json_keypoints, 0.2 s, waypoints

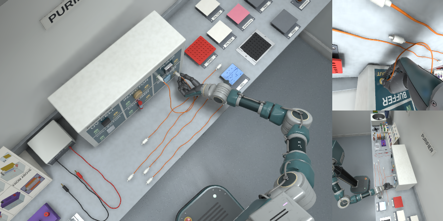R 668 -270 69, 100 5 0, -2 52 -85, 0, tips 16 35 124, 21 55 125, 5 47 119, -10 40 66, -22 39 59. Base. Camera 292 161 1483, 20 -19 -96, -65 -76 1
{"arm": {"points": [548.5, -276.5, 68.2, 668.6, -275.6, 77.1, 668.1, -265.0, 59.9], "thumb": [16.2, 35.3, 124.0], "index": [21.2, 54.5, 125.1], "middle": [4.6, 46.5, 119.2], "ring": [-9.7, 40.1, 66.2], "little": [-21.7, 39.4, 59.4]}, "base": [0.0, 0.0, 0.000]}

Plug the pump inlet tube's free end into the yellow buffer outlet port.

{"arm": {"points": [555.2, -275.5, 70.7, 675.3, -274.8, 79.8, 674.9, -264.2, 62.5], "thumb": [15.8, 38.9, 124.7], "index": [21.2, 54.3, 125.1], "middle": [4.5, 53.5, 123.4], "ring": [-9.8, 40.2, 65.5], "little": [-21.6, 39.5, 59.5]}, "base": [-0.2, 0.1, 0.000]}
